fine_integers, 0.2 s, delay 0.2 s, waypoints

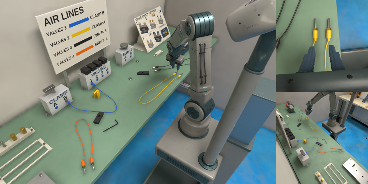R 344 -326 97, 0 -37 -93, -100 3 -1, 27. Base. Camera -60 691 810, 43 -61 -66, -82 -58 0
34379,-32569,9723,19856,-20426,3877,2690,0,0,0

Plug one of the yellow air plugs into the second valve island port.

32460,-34545,9401,19052,-20980,3705,2690,7,0,-2
